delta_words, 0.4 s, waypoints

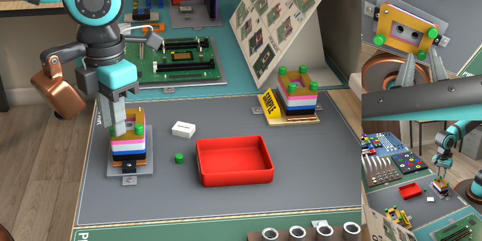R -127 418 638, 0 100 0, 64 0 -77, 27. Camera 506, -2 55 84, 100 3 0

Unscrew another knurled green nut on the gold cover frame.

R down 7 cw 7
